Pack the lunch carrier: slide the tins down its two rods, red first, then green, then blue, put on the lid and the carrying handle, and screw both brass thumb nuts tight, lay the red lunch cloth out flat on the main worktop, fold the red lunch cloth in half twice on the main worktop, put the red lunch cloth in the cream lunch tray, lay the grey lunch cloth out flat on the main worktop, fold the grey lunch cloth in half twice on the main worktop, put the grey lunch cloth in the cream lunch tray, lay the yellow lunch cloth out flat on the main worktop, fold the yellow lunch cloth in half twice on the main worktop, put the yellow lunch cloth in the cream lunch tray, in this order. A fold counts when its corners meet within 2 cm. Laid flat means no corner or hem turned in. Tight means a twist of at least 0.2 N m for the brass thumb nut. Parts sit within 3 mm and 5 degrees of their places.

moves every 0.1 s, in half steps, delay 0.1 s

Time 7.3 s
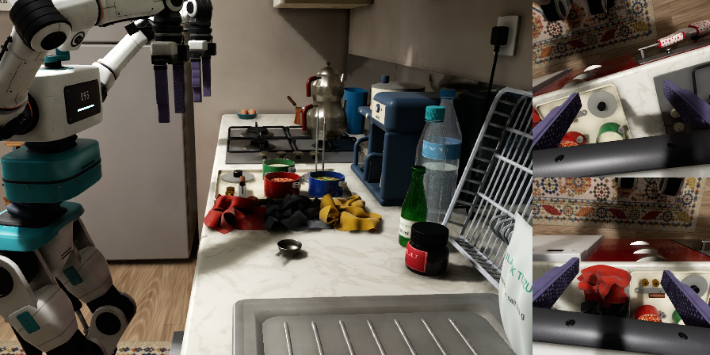C518 R443558540500600500508500600128e396504483 L450559630500600500508500600128e398504683

hold
R504500495500500497500 L504500498500500497500
R509498486499500494500 L511498493499500494500
R520496470500500490500 L521494484500500490500
R531494453500500484500 L533492475500500484500
R537494442498500480500 L540492470498500480500
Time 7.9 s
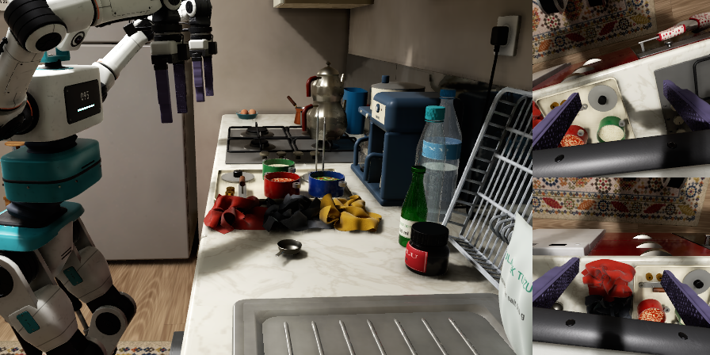C518 R446558536506600500508500600128e394505481 L453558627506600500508500600128e399504682

R538492438498500477500 L542490470496500479500
R539490439498500477500e471508463 L544490468498500477500
R540490438498500477500 L545488467499500476500
R539492439498500477500 L544488468498500477500e500488484
R538492441496500479500 L542490470496500479500e500488484
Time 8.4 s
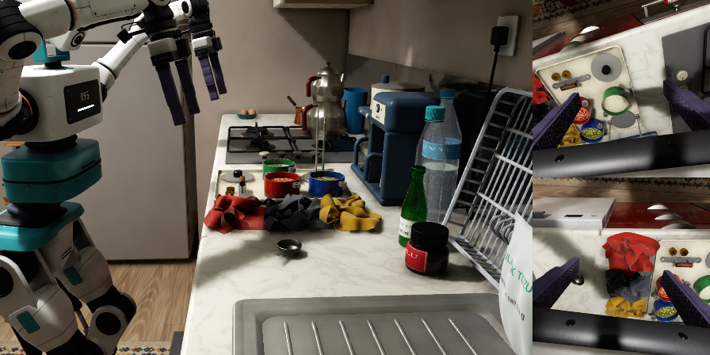C518 R457555519526596498508499600128e387508470 L465556618526597498508500600128e400502678

R531492453498500483500 L535492477497500482500
R521494468499500489500 L523494485500502487500
R511496483498500493500 L512496492501500493500
L505498497500500497500
R500500500 L500500500
